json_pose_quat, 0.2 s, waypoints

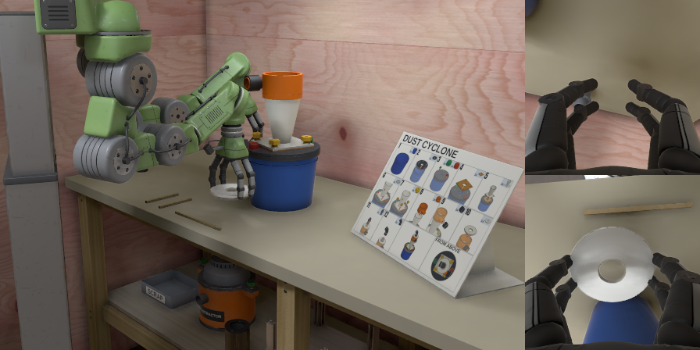R 397 72 92, -1 0 -100, -39 92 1, 104, tips 18 -60 147, 18 60 147, -18 59 147, -18 -60 147. L 559 453 149, 16 16 -97, -69 72 0, 40, tips 19 28 147, 18 -28 147, -18 -28 146, -18 28 146. Base. Camera -61 -1552 594, 31 91 -27, 95 -32 0
{"right": {"position": [0.397, 0.072, 0.092], "rotation": [0.006, 0.200, -0.980, -0.003], "gripper": 0.104, "thumb": [0.018, -0.060, 0.147], "index": [0.018, 0.060, 0.147], "middle": [-0.018, 0.059, 0.147], "ring": [-0.018, -0.060, 0.147]}, "left": {"position": [0.559, 0.453, 0.149], "rotation": [0.104, -0.370, 0.922, 0.043], "gripper": 0.040, "thumb": [0.019, 0.028, 0.147], "index": [0.018, -0.028, 0.147], "middle": [-0.018, -0.028, 0.146], "ring": [-0.018, 0.028, 0.146]}, "base": [0.000, 0.000, 0.000]}

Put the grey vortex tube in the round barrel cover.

{"right": {"position": [0.396, 0.072, 0.092], "gripper": 0.089, "thumb": [0.017, -0.031, 0.147], "index": [0.019, 0.014, 0.144], "middle": [-0.017, 0.014, 0.143], "ring": [-0.017, -0.011, 0.143]}, "left": {"rotation": [0.105, -0.369, 0.922, 0.043], "middle": [-0.018, -0.028, 0.147]}, "base": [0.001, 0.007, -0.058]}
